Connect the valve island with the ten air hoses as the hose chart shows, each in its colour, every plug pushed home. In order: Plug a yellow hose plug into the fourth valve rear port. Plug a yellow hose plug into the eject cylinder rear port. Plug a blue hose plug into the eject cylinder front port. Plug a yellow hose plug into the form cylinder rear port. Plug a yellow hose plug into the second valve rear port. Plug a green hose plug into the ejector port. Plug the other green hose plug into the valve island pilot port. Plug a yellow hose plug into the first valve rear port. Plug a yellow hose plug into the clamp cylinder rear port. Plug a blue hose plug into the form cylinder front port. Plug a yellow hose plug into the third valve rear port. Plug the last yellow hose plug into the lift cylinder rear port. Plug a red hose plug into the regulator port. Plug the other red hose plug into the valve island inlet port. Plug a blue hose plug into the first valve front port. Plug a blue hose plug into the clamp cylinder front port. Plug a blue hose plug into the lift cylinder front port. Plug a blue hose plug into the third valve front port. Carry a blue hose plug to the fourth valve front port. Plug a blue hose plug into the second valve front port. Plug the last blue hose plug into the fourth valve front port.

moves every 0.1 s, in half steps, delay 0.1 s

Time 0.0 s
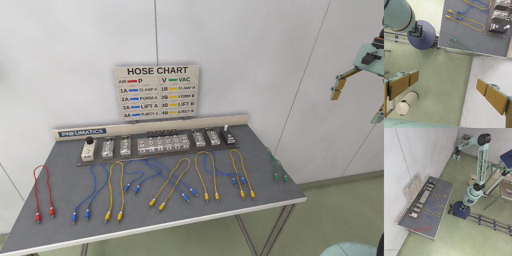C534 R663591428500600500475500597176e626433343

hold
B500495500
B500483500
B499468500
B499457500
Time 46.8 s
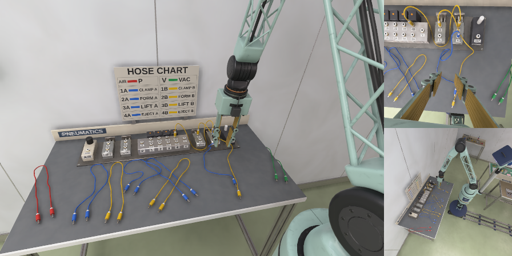C534 R543641433494600500599505513045e562447392

R539526437460504495500
R539526437460504495500
R538524441461504493500
R536524443461504493500
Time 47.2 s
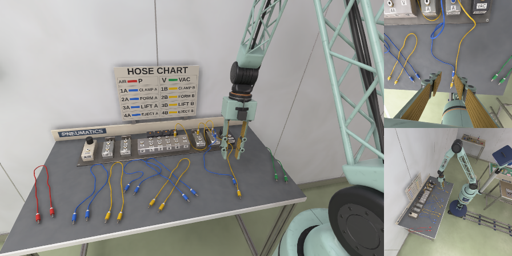C534 R552646419498596473599505509045e564454402

R534526444460506495500
R532532450462506495500
R529536455462504495500
R523544462460502495500
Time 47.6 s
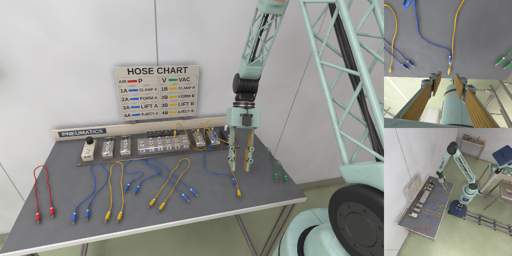C534 R560652407500585448600502504045e567467417

R517548473464502496500
R510544484472502497500
R506534491480500499500
R503522497488500499500
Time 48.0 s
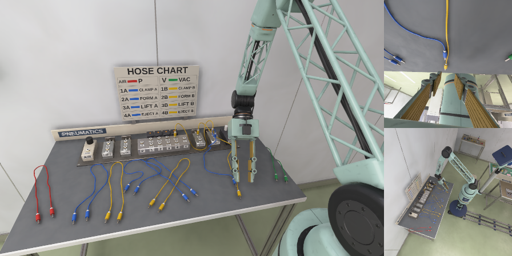C534 R564661401501569428600500502045e568488434

R500512498494500499500
hold
hold
R500502500
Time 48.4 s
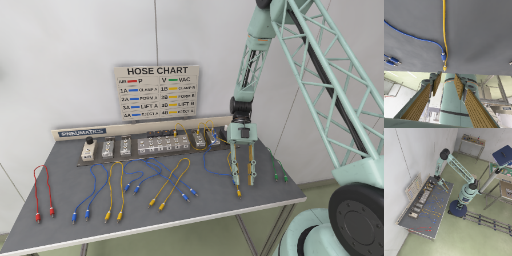C534 R564665401501564423600500502045e567495439

hold
R500500500
R499500498500500500478
R490510489498500500500
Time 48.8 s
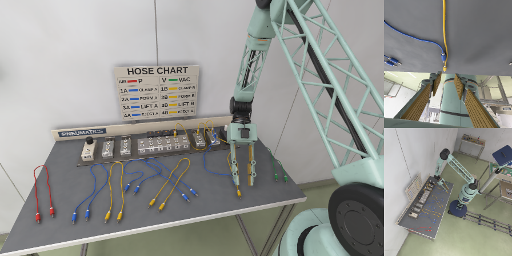C534 R564665401501564424600500502045e567495439

R478522480496498501500
R478532480496498501500
R488534491496498499500
R499526498
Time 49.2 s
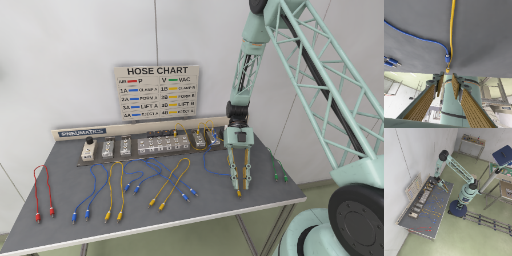C534 R560669397502562422600500503024e563500441

R500516500
hold
R500502502
hold
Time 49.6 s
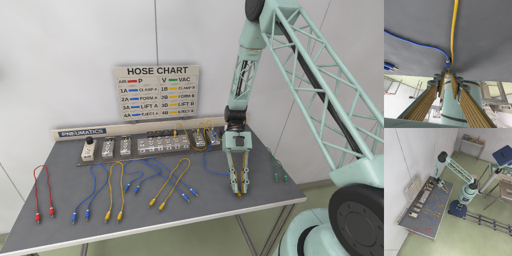C534 R560673397503561421600500503023e562505443

R500500500502500500477
hold
R500502500
hold
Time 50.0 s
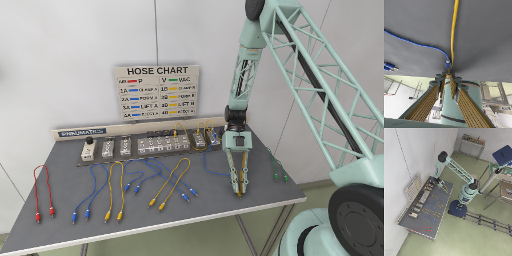C534 R560673397503562422600500503013e562504443

hold
hold
R500482500506502501500
R500460502514504503500
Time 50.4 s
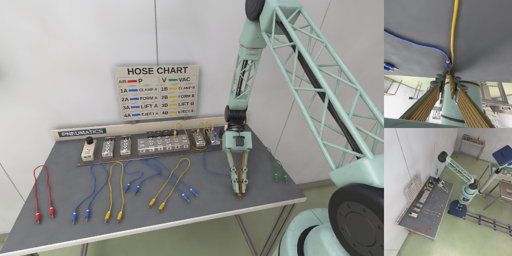C534 R560673397503562422600500503012e562504443

R495440503522506503500
R492434506526506504500
R485434511528506504500
R477436517528504504500
